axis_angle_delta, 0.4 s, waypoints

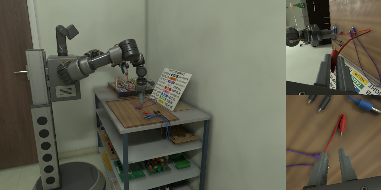R 539 -222 97, 5 5 -100, -63 -77 -7, 21. L 526 103 244, -2 -90 -44, 29 41 -86, 11. Base. Camera 39 -1516 501, 35 90 -26, 93 -36 0

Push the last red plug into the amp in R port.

right position: 0.6 -3.5 -2.0; rotation: -0.15 0.26 -0.95 13.1
left position: 0.0 0.0 0.0; gripper: 0.0
base: 0.0 0.0 0.0
